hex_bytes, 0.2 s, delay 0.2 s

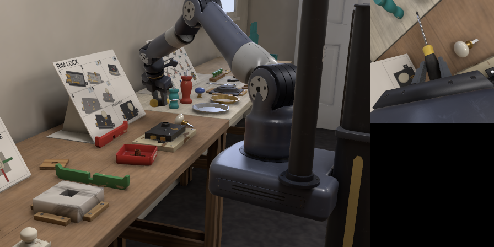R -87 412 1776, 12 88 46, 80 18 -57, 32. Base. Camera 1266, 1 27 96, 100 -2 0

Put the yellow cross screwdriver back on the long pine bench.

7928098C27D180676AFFF800800800
